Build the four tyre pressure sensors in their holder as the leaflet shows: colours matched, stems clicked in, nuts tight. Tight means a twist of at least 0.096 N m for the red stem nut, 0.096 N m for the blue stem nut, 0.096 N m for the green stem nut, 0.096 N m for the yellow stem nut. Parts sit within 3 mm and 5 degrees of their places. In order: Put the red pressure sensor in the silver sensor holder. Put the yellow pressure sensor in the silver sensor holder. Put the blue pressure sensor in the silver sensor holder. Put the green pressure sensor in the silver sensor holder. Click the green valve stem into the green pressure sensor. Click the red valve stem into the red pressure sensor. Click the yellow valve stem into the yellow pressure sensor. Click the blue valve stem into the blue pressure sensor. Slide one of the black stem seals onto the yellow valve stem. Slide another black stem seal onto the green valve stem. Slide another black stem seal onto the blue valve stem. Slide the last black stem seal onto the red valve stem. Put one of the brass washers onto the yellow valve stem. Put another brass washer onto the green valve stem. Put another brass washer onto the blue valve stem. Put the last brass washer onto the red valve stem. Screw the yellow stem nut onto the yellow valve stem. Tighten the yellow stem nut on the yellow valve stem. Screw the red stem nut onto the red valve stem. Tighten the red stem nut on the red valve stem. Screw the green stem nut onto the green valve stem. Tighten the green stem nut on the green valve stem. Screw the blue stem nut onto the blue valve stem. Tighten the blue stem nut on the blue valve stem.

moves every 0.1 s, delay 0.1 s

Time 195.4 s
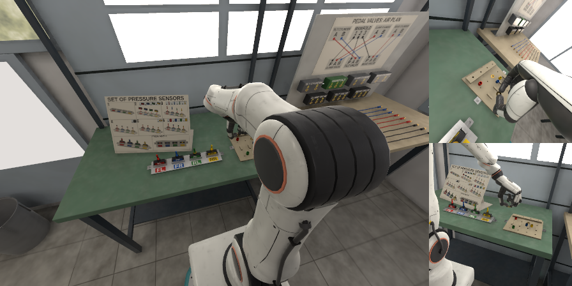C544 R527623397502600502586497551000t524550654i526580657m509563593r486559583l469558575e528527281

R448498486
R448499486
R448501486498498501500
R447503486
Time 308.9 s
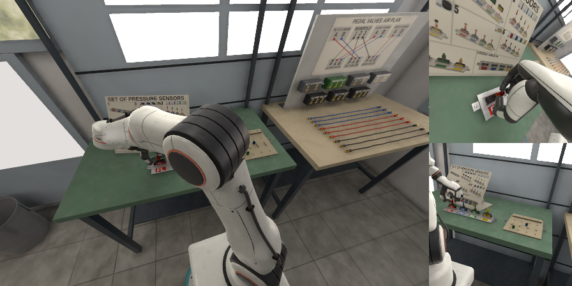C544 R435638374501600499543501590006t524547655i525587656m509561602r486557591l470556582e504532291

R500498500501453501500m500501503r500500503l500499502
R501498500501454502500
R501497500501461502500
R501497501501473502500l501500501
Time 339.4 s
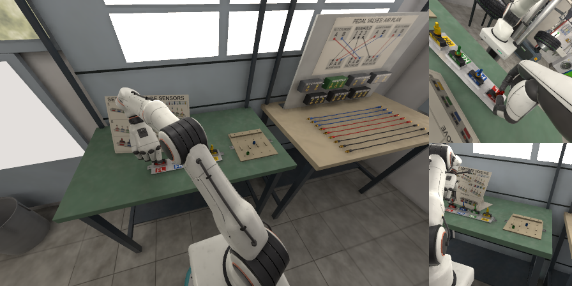C544 R433638373499600500561501421005t524548654i525585656m509564589r486561580l469559573e481561322

R502499498501449499500m500499507r500500505l501497504
R502499498501448499500t500499501m500498510r500498505l501496505
R503498499501448499500m500499508r500496506l501497504
R502497500501447499500m500500503r500497505l501498504
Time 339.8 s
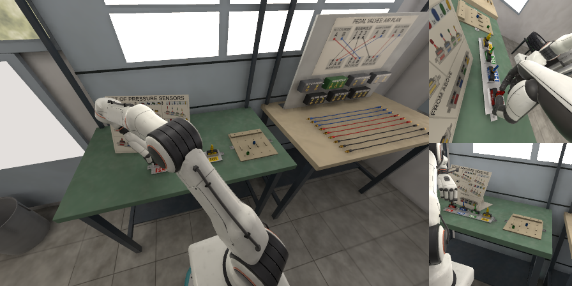C544 R434639373499600499599501486006t525547654i525586656m509562598r486559585l469555577e483551309

R502498500501447499500m499500503r500498505l501500502
R502498500502448500500m499500503l501500502
R501497500502449500500m500500503r500500503l501500502
R501497500501450500500m500500503r500500503
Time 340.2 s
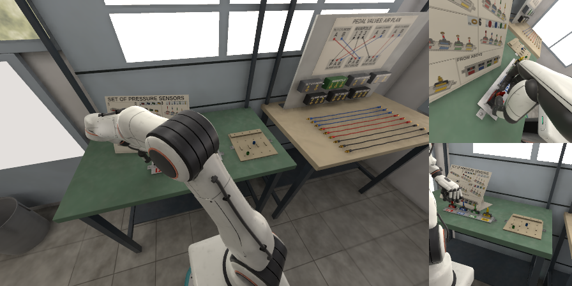C544 R435638373500600499579501561007t525546655i525587656m509561603r486556590l470554581e495537296

R501498500501451501500l500501502
R501498500501453502500r500501502
R501498499501453502500l500501501
R501498500501454501500l500501502
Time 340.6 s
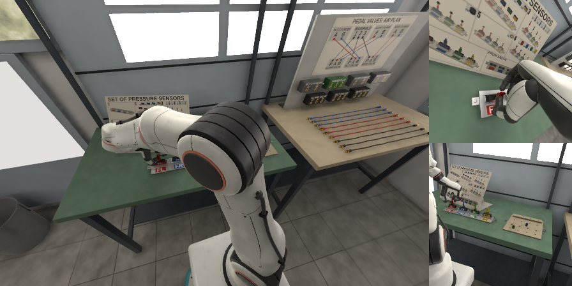C544 R435639374501600499517501598007t525546655i525587656m509561605r486557593l470555583e512530287

R501497500501462502500
R501497500501473502500
R501498501501480502500
R501499501500482502500
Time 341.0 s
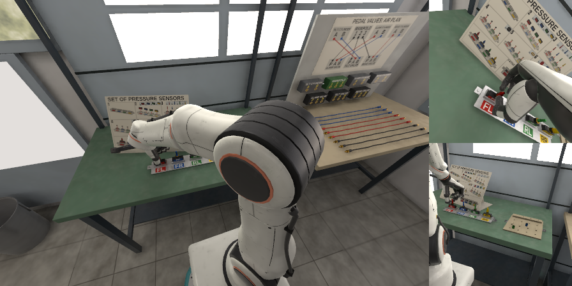C544 R434638374501600500466501594007t525546655i525587656m509561605r486557594l469556585e519528284

R501498501500483501500
R501498501500483501500
R501498500500483501500
R502499501500484501500
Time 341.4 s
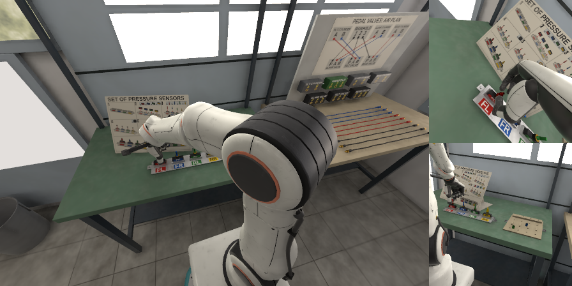C544 R434638374501600500442501582007t525546655i525587656m509561605r486557594l469556585e521528284

R501499501500485501500
R501499501500484501500
R501499500500484501500
R501499500499485501500
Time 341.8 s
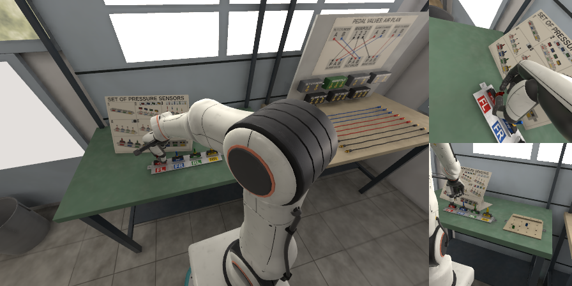C544 R434638375501600501424500565007t525546655i525587656m509561605r486557594l469556585e521528286

R500499500499484501500
R500499500499480501500
R500499500500477501500
R500499500500477501500
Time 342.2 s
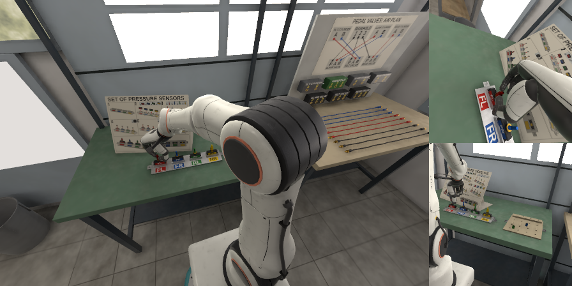C544 R434638374501600501409500541007t525546655i525587656m509561605r486557594l469556585e519529290

R500499500499476501500
R500500500499470500500
R500500499499463500500
R499500499498457500500
